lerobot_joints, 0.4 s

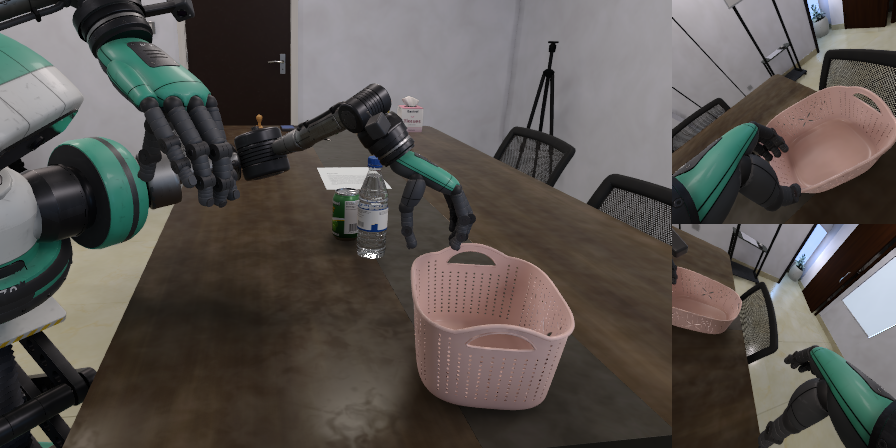R joints 154 14 -82 78 -90 99 -116, 563 30 308, 0 0 -100, 100 0 0, 96, tips 15 -12 123, 21 106 124, 4 106 125, -13 107 122, -28 104 102. L joints -49 118 97 85 70 -81 53, 694 381 164, 11 -12 -99, -87 -49 -4, 49, tips 15 -15 124, 21 -79 125, 4 -79 125, -12 -80 122, -28 -81 109. Torso joints 49. Camera 969 -314 444, -51 79 -33, 84 55 2
{"right_j1.pos": 153.7, "right_j2.pos": 14.1, "right_j3.pos": -81.6, "right_j4.pos": 78.3, "right_j5.pos": -90.4, "right_j6.pos": 98.9, "right_j7.pos": -115.8, "right_grip.pos": 100, "right_thumb_x.pos": 14.9, "right_thumb_y.pos": -12.0, "right_thumb_z.pos": 123.1, "right_index_x.pos": 21.1, "right_index_y.pos": 105.6, "right_index_z.pos": 124.2, "right_middle_x.pos": 3.9, "right_middle_y.pos": 106.3, "right_middle_z.pos": 125.3, "right_ring_x.pos": -12.6, "right_ring_y.pos": 106.7, "right_ring_z.pos": 121.6, "right_little_x.pos": -28.2, "right_little_y.pos": 104.3, "right_little_z.pos": 102.2, "left_j1.pos": -49.1, "left_j2.pos": 118.0, "left_j3.pos": 97.3, "left_j4.pos": 84.9, "left_j5.pos": 69.6, "left_j6.pos": -80.8, "left_j7.pos": 53.4, "left_grip.pos": 51, "left_thumb_x.pos": 15.2, "left_thumb_y.pos": -15.0, "left_thumb_z.pos": 124.3, "left_index_x.pos": 20.9, "left_index_y.pos": -78.6, "left_index_z.pos": 125.4, "left_middle_x.pos": 4.1, "left_middle_y.pos": -78.7, "left_middle_z.pos": 125.4, "left_ring_x.pos": -12.4, "left_ring_y.pos": -79.7, "left_ring_z.pos": 121.7, "left_little_x.pos": -27.6, "left_little_y.pos": -81.2, "left_little_z.pos": 109.0, "t1.pos": 48.7}

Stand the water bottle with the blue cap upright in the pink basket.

{"right_j1.pos": 153.7, "right_j2.pos": 14.1, "right_j3.pos": -81.6, "right_j4.pos": 78.2, "right_j5.pos": -90.4, "right_j6.pos": 98.9, "right_j7.pos": -115.8, "right_grip.pos": 100, "right_thumb_x.pos": 14.9, "right_thumb_y.pos": -12.0, "right_thumb_z.pos": 123.1, "right_index_x.pos": 21.1, "right_index_y.pos": 105.6, "right_index_z.pos": 124.3, "right_middle_x.pos": 3.9, "right_middle_y.pos": 106.3, "right_middle_z.pos": 125.3, "right_ring_x.pos": -12.6, "right_ring_y.pos": 106.7, "right_ring_z.pos": 121.6, "right_little_x.pos": -28.2, "right_little_y.pos": 104.3, "right_little_z.pos": 102.2, "left_j1.pos": -47.6, "left_j2.pos": 127.1, "left_j3.pos": 95.1, "left_j4.pos": 81.3, "left_j5.pos": 70.7, "left_j6.pos": -83.0, "left_j7.pos": 57.6, "left_grip.pos": 51, "left_thumb_x.pos": 15.5, "left_thumb_y.pos": -15.3, "left_thumb_z.pos": 124.4, "left_index_x.pos": 20.9, "left_index_y.pos": -78.5, "left_index_z.pos": 125.6, "left_middle_x.pos": 4.1, "left_middle_y.pos": -78.7, "left_middle_z.pos": 125.4, "left_ring_x.pos": -12.5, "left_ring_y.pos": -79.9, "left_ring_z.pos": 121.6, "left_little_x.pos": -27.4, "left_little_y.pos": -82.0, "left_little_z.pos": 109.3, "t1.pos": 48.7}
